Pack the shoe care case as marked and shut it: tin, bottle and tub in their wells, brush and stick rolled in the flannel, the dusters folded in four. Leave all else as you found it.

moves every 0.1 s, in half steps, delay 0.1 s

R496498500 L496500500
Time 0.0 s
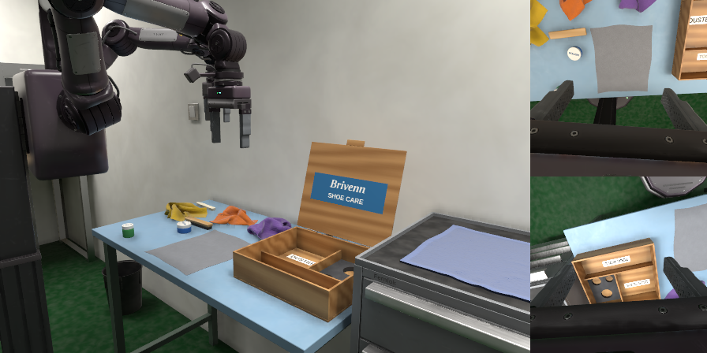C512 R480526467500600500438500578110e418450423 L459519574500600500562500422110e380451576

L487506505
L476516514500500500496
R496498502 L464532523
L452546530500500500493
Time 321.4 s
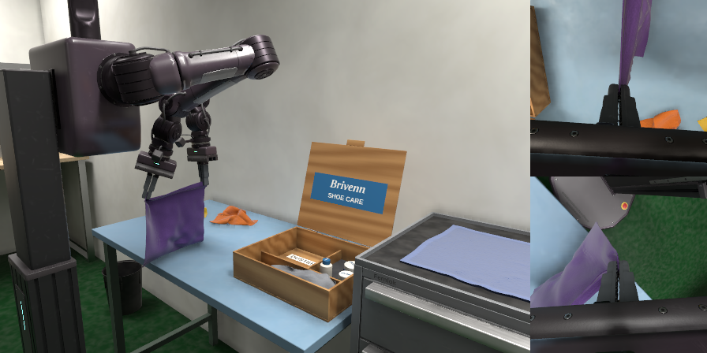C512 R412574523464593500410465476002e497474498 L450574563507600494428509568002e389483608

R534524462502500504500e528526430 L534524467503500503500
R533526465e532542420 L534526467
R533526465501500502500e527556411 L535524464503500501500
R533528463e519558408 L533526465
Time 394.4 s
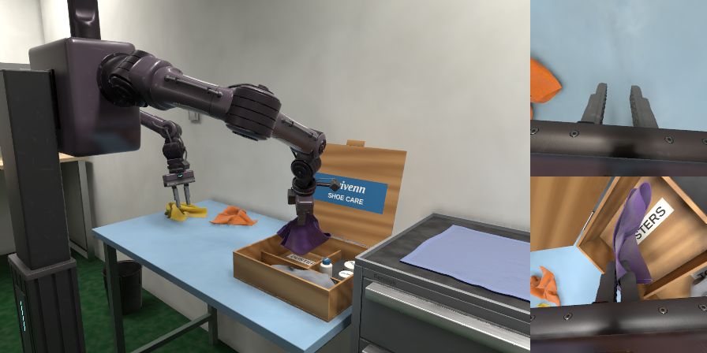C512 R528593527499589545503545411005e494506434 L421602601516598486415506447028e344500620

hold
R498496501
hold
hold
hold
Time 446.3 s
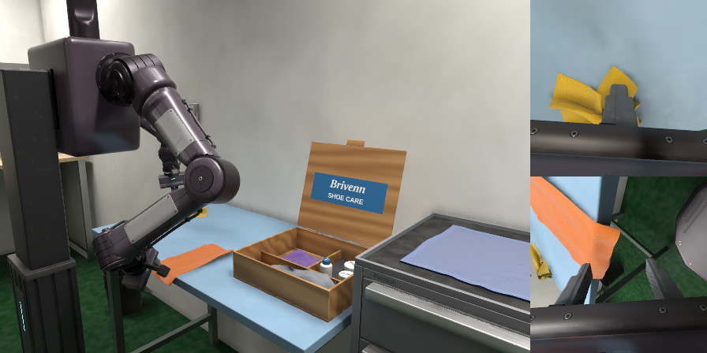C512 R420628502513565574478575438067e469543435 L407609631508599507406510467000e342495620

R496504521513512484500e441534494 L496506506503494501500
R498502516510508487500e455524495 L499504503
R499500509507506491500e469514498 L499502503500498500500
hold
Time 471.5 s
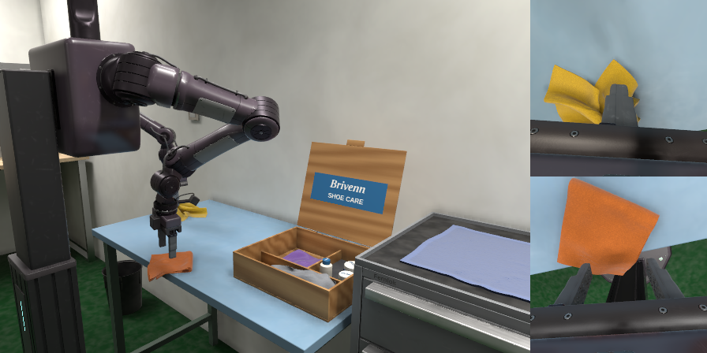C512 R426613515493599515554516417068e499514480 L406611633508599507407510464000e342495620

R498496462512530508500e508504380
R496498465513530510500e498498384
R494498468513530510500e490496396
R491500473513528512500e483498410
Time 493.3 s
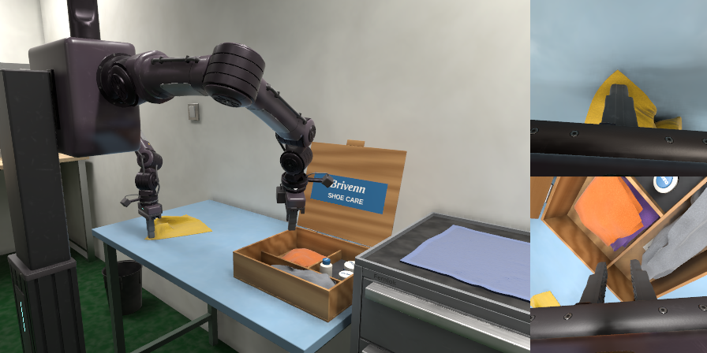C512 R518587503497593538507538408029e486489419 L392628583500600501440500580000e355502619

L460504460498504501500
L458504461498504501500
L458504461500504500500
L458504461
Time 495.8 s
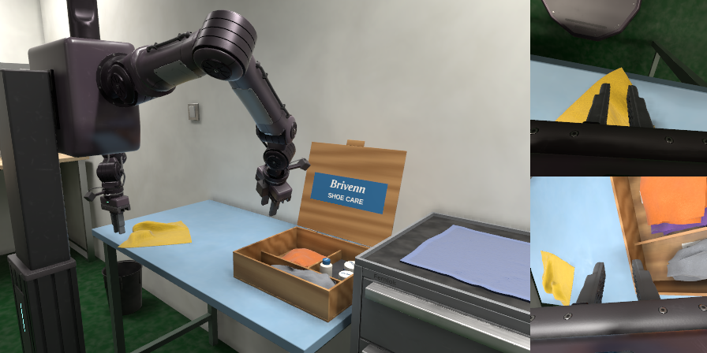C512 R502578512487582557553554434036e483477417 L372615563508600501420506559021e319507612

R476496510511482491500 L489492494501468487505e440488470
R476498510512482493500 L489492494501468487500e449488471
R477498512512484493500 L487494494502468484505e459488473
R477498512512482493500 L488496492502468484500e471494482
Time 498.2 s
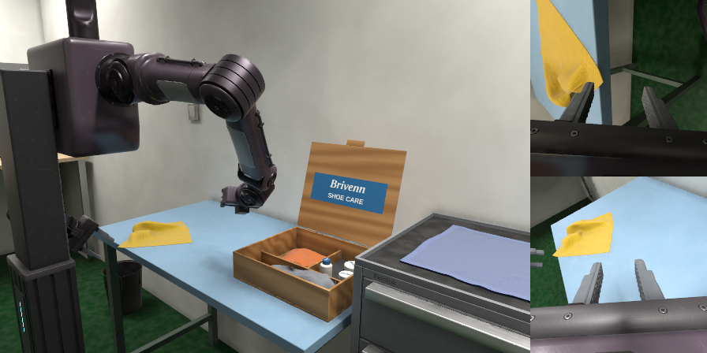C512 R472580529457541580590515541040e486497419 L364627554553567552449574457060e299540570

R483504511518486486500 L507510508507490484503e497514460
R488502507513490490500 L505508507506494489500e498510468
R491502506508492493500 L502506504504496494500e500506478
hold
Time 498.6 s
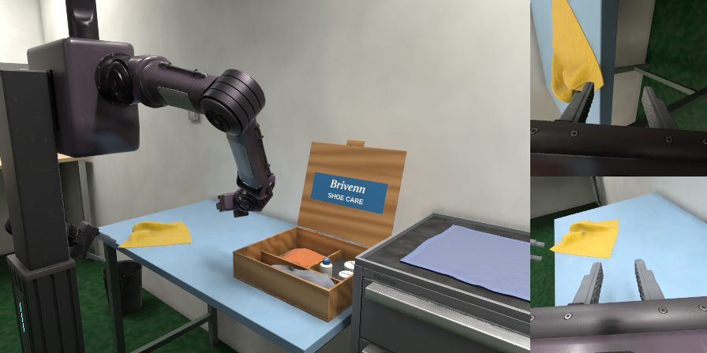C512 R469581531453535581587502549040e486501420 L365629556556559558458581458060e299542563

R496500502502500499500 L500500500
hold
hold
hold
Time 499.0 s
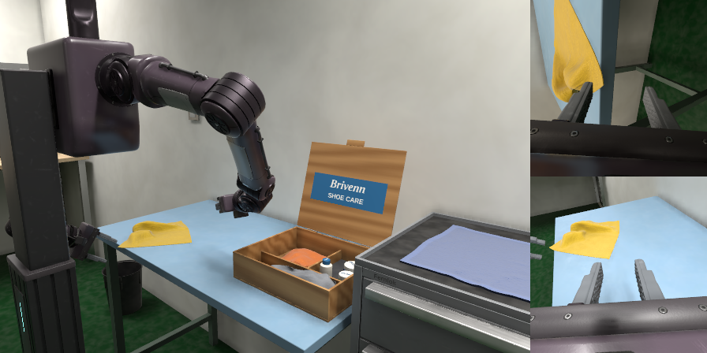C512 R469581532453534581586500551040e486502421 L366629556556558559459581458063e299542562

hold
L502500506501500497500
L509498511e494498496
L516496517e490494496
L520496522500500500497e490492497
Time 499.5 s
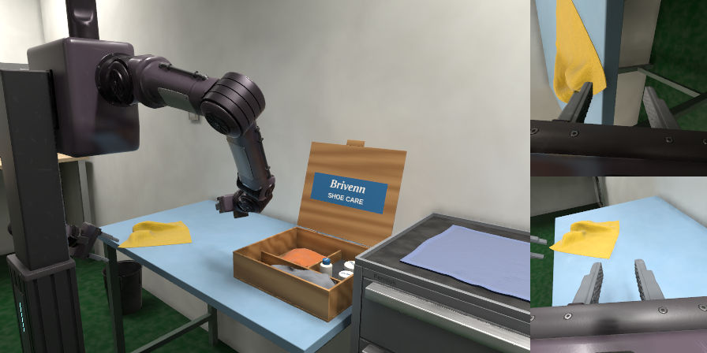C512 R469581532453534581586500550040e486502421 L367629558557557559460582459063e298542562

L521496526e492492497
L521494526499500498500e492492497
L519492520499500498477e490492496
L516488517500500500465e490492496
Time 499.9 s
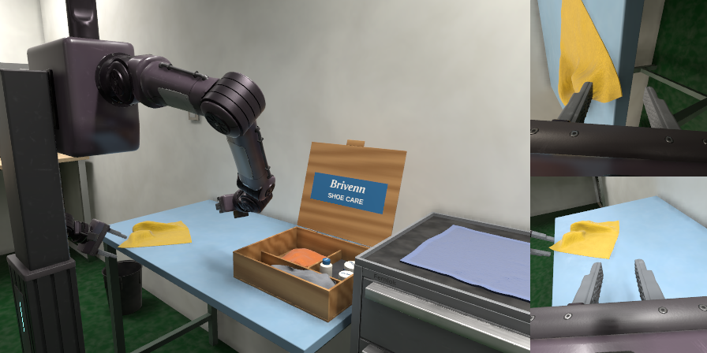C512 R469581532453534581586500550040e486502421 L372628563557557559461582458062e296540562

L506488509e492492497
L498488501
hold
hold
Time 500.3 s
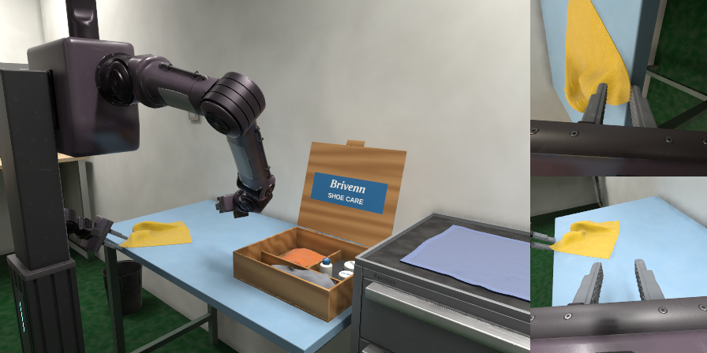C512 R469581532453534581586500550040e486502421 L374625565557557559461582458028e294538561

hold
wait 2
L497498497502500499472
L494498496
L493504492
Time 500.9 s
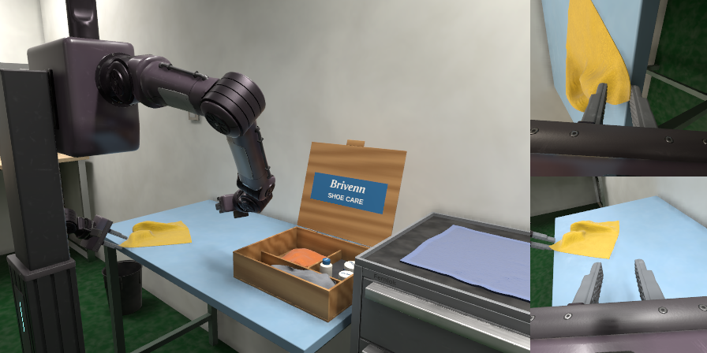C512 R469581532453534581586500550040e486502421 L374625565557557560461582459028e294538561

L493508492
L494508496
L495506498
hold
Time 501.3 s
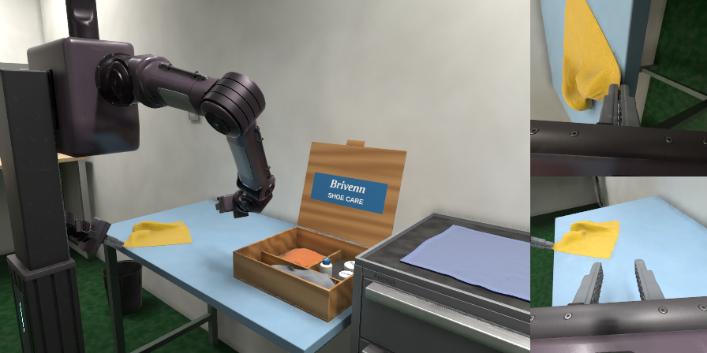C512 R469581532453534581586500550040e486502421 L373627563557557560461582459002e294539560

hold
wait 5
L504490505496502502500
L511478511492504507500
L519466516489506511500
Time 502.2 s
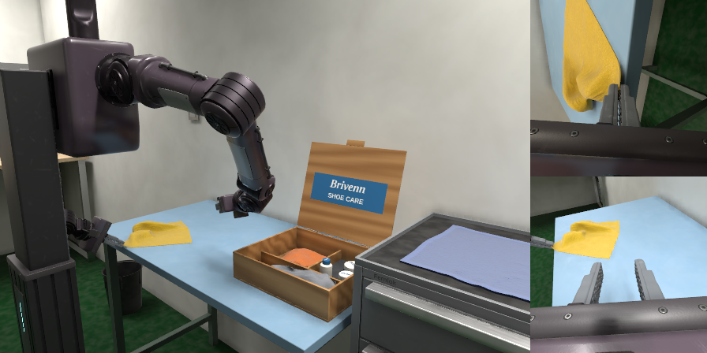C512 R469581532453534581586500550040e486502421 L374625565556560557458580457002e293537563

L525458520487508512500
L529452523486510514500
L531448524485512517500
R497498499 L535448522485512517500
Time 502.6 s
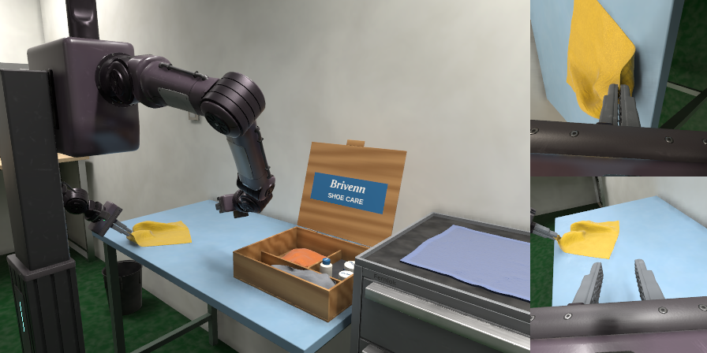C512 R469581532453534581586500550040e486502421 L381615570552572546446570453002e292528575

L534446521484510515500
L534444519484512515500
L535444518487512516500
L537442517490512513500
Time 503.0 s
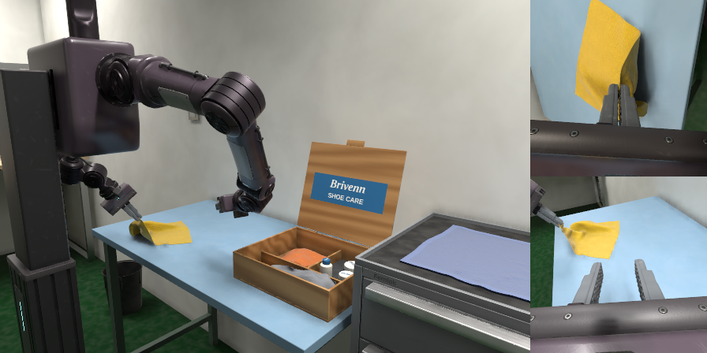C512 R469581532453534581586500550040e486501421 L388604574547581535435559451002e292521584

L538444515494514511500
L531456511497512508500
L525466507496508506500
L522470502495508504500
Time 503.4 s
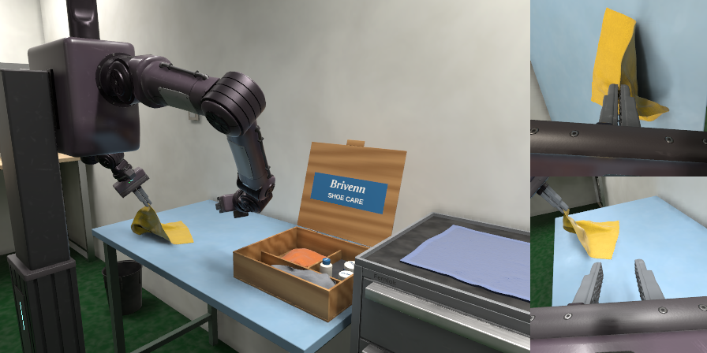C512 R469581532453534581586500550040e486501421 L397592578543586527427551455002e295511594

L518472501496508506500
L516476502496506506500
L516478502498506505500
L516476502498506505500
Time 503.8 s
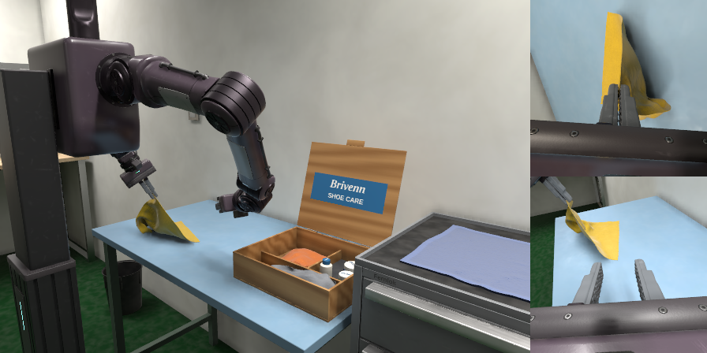C512 R469581532453534581586500550040e486501421 L402586579542588523423548458002e299516595

L514476503497506508500e559572506
L514478503497506508500e569562515
L515480505499506507500e567542520
L515482500498506505500e566504540
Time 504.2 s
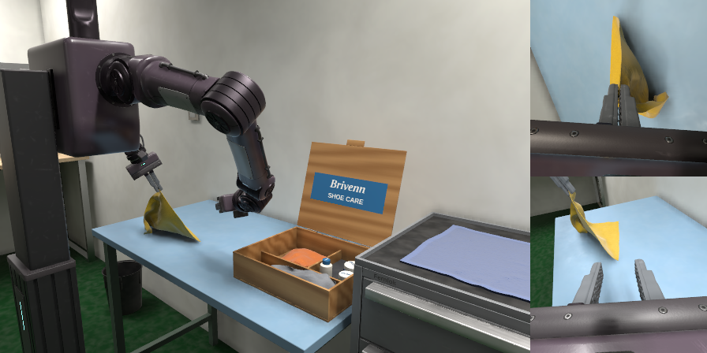C512 R469581532453535581586500550040e486501421 L406580580539590520419544460002e312528598

L515480500498506505500e563466561
L512480504498506505500e558446558
L515476505498506505500e554440554
L519470503498506505500e559434549
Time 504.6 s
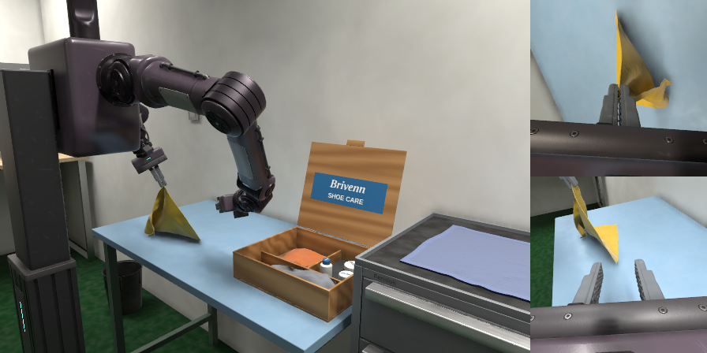C512 R469581532453534581586500550040e486501420 L409576580537591518417541463002e322521608

L523468504496506506500e558434541
L526466505496508506500e553436530
L532456504497510508500e559432528
L538446504496512510500e565426523
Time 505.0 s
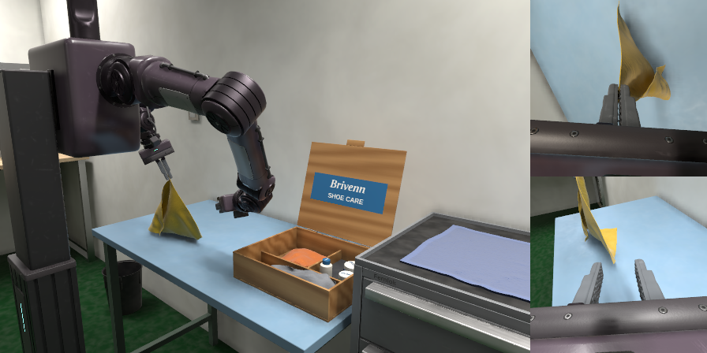C512 R469581532453534581586500550040e486501420 L416568582532594513412535467002e337503618

L541440505496516512500e564424515
L540440503497518510500e553424509
L537442500499520509500e545430504
L535444501501522508500e540434499
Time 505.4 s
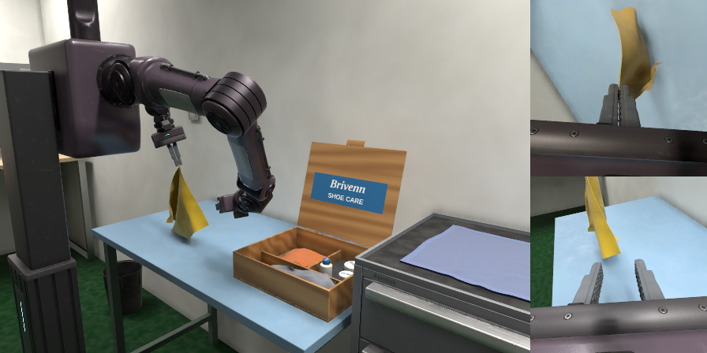C512 R469581532453534581586500550040e486501420 L424557582526596507407527477002e347490621

L532448500501524508500e538432493
L532450500501524508500e536428488
L532450500503524507500e534426482
L530452499503524507500e530430479
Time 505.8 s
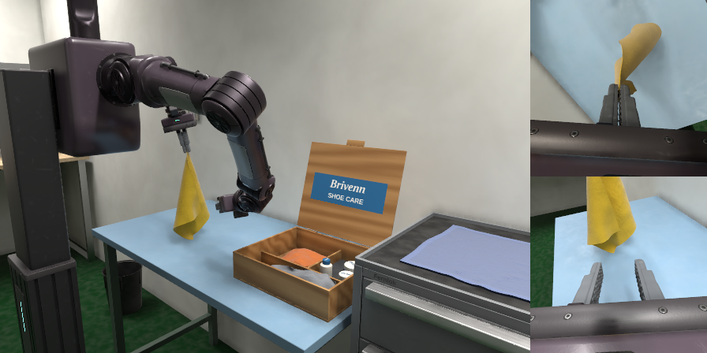C512 R469581532453534581586500550040e486501420 L432545583521598504402521494002e355475619

L528452495503524507500e529432475
L526452496503524507500e528430469
L523458497502522506500e523436467
L518464497500518506500e520448470
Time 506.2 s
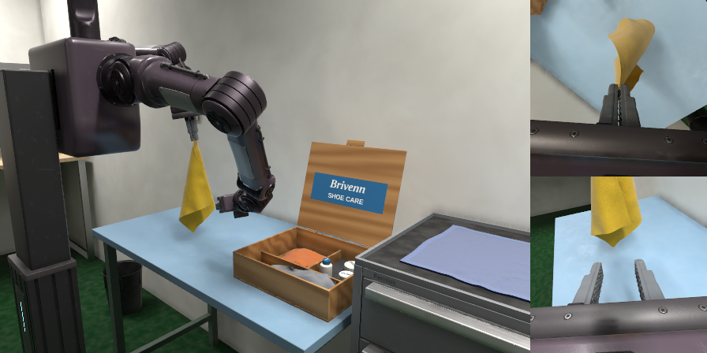C512 R469581532453534581586500550040e486501420 L439535582516599503402515513002e362459613

L514472497500514504500e517462474
L507480497501510502500e513474480
L502490499503506501500e509486490
hold
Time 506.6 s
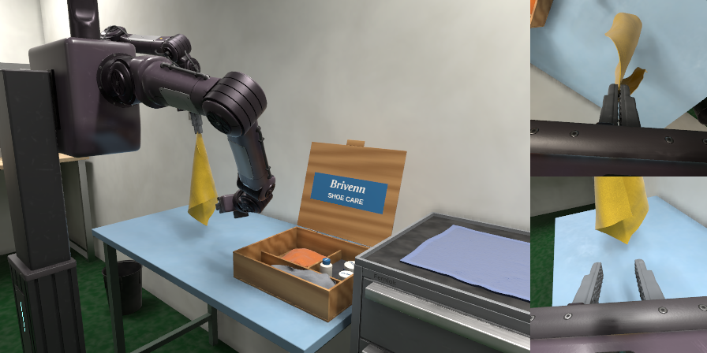C512 R469581532453534581586500550040e486501420 L443529581513599503403512523002e365449607

hold
hold
hold
hold
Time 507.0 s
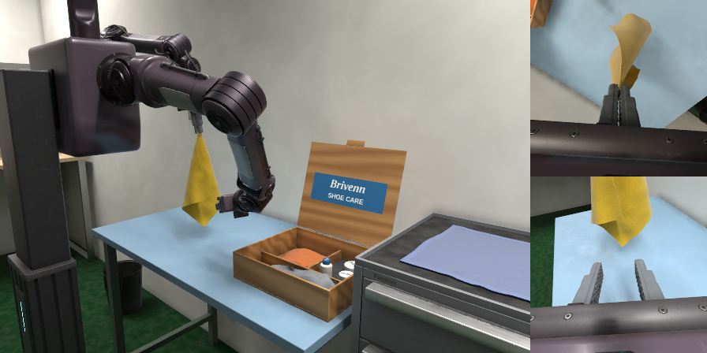C512 R469581532453534581586500550040e486501420 L443530581513599503403512523002e365449607

hold
hold
hold
hold
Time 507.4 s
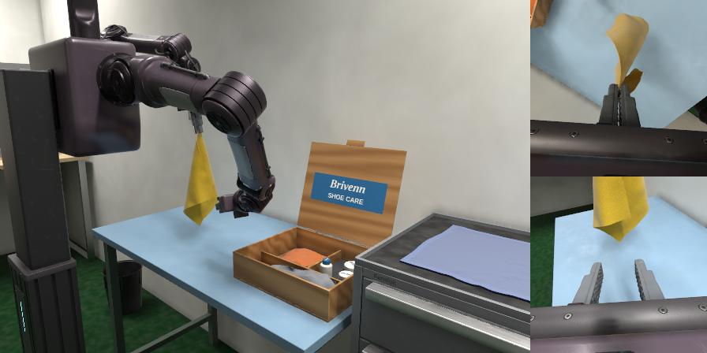C512 R469581532453534581586500550040e486501420 L443530581513599503403512523002e365449607

hold
hold
hold
hold
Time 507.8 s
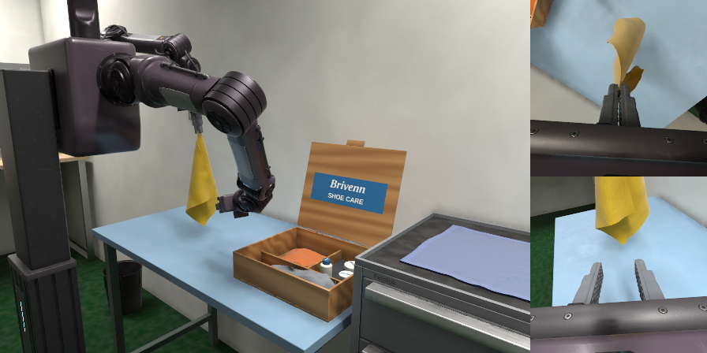C512 R469581532453534581586500550040e486501420 L443530581513599503403512523002e365449607

hold
hold
hold
hold
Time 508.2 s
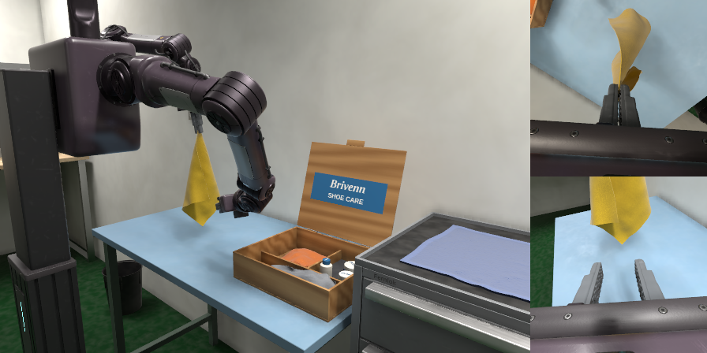C512 R469581532453534581586500550040e486501420 L443530581513599503403512523002e365449607

hold
hold
hold
hold
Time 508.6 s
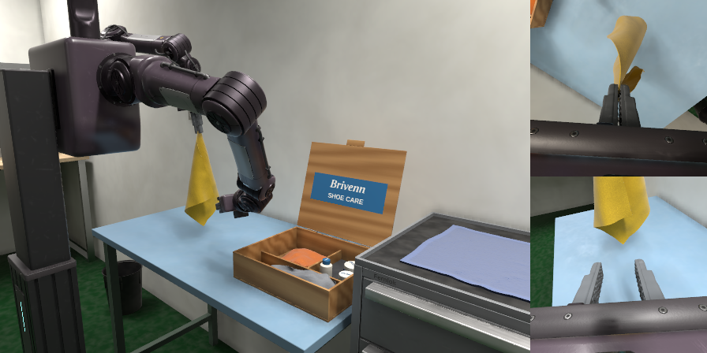C512 R469581532453534581586500550040e486501420 L443530581513599503403512523002e365449607

hold
hold
hold
hold
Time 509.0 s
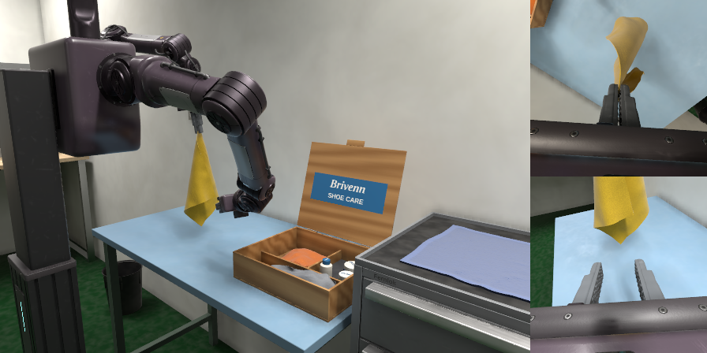C512 R469581532453534581586500550040e486501420 L443530581513599503403512523002e365449607

hold
hold
hold
hold
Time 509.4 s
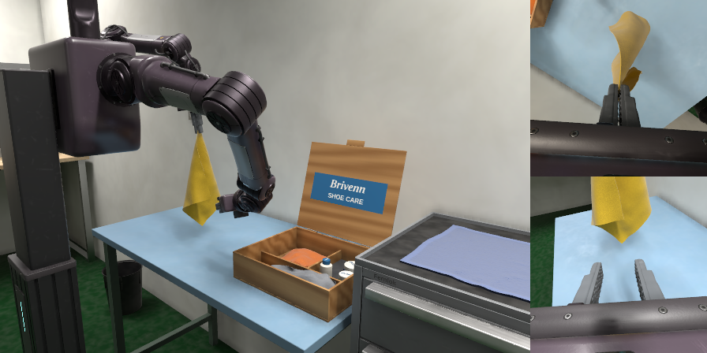C512 R469581532453534581586500550040e486501420 L443530581513599503403512523002e365449607

hold
hold
hold
hold
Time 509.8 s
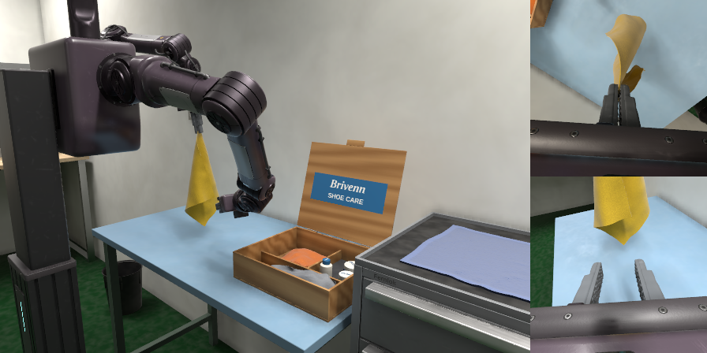C512 R469581532453534581586500550040e486501420 L443530581513599503403512523002e365449607

hold
hold
hold
hold
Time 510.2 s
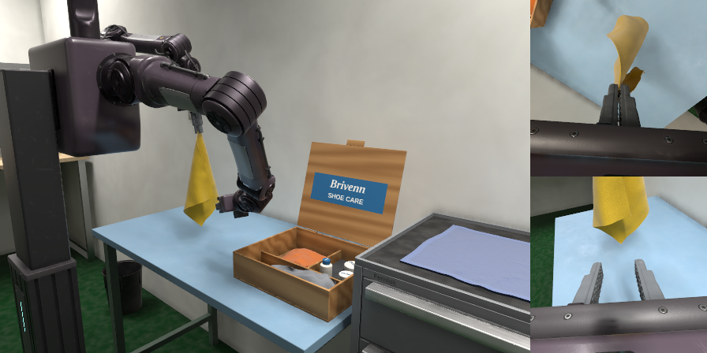C512 R469581532453534581586500550040e486501420 L443530581513599503403512523002e365449607

hold
hold
hold
hold
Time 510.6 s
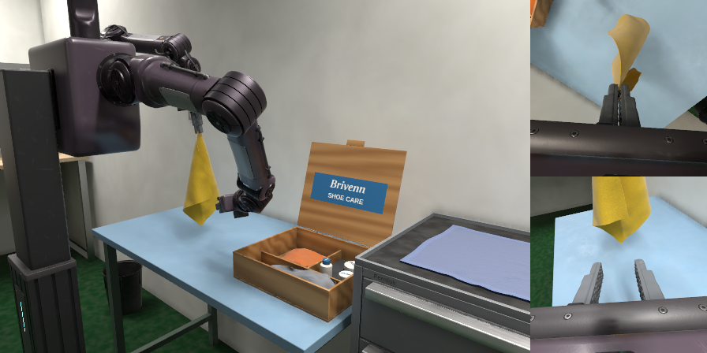C512 R469581532453534581586500550040e486501420 L443530581513599503403512523002e365449607

hold
hold
hold
hold
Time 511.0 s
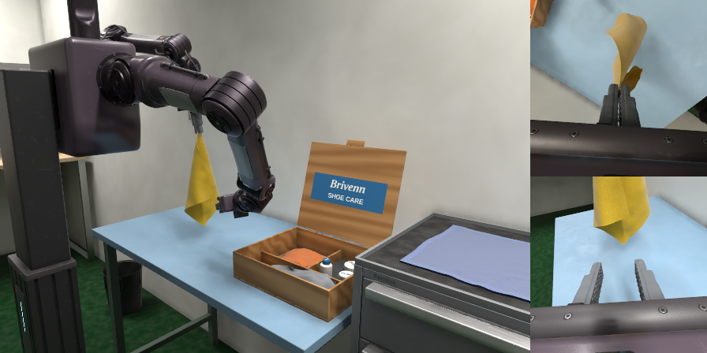C512 R469581532453534581586500550040e486501420 L443530581513599503403512523002e365449607

hold
hold
hold
hold
